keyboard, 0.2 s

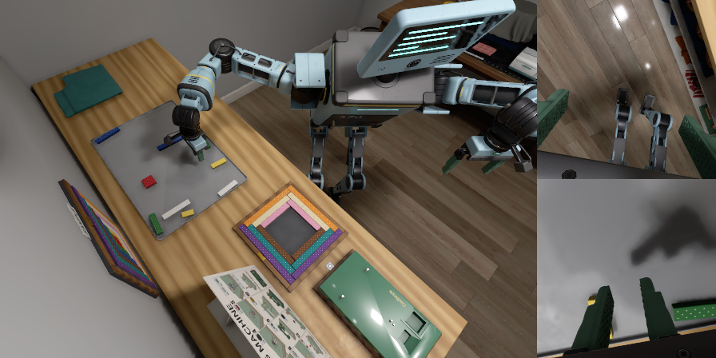R -254 886 666, 1 100 -1, -64 1 77, 28. L 594 653 456, 0 100 0, -100 0 -2, 110. Base. Camera 948, 2 85 53, 100 -3 0

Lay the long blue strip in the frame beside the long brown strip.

R> a38 w29
